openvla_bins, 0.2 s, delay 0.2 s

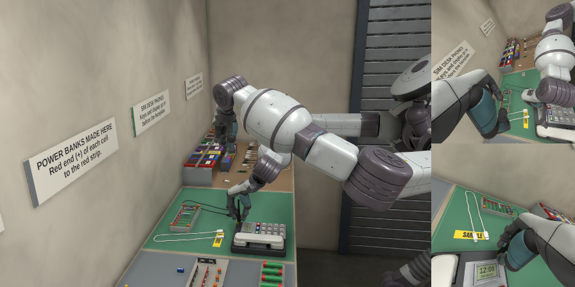R 95 287 1373, 5 95 32, -75 -18 64, 14, tips 21 40 153, 34 73 154, 8 75 154. L 38 27 1167, 4 95 31, 31 28 -91, 10, tips 24 -37 133, 26 -80 136, 9 -55 93. Base. Camera 773, -4 -95 -31

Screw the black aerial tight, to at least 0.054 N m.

128 128 128 126 81 111 45 128 128 128 128 128 128 128 128 128 128 128 128 128 128 128 21 128 128 128 128 128 128 128 128 128 128 128 128
